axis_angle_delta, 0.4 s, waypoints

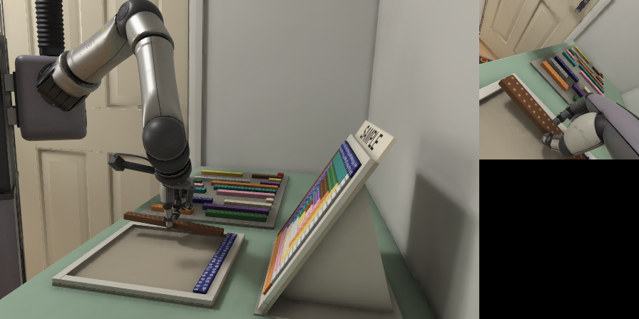R 230 -493 42, -6 5 -100, 63 77 0, 7, tips 13 25 105, 13 52 106, 6 38 53, -8 35 47. Base. Camera 18 -1165 302, 46 87 -19, 89 -46 3

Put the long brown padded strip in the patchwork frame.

position: -0.2 0.0 -1.1; rotation: -0.97 0.16 -0.16 0.2; gripper: 0.0; thumb: 0.1 1.1 -0.3; index: 0.1 -1.1 -0.3; middle: 0.0 0.0 0.0; ring: 0.0 0.0 0.0
base: 0.0 0.0 0.1
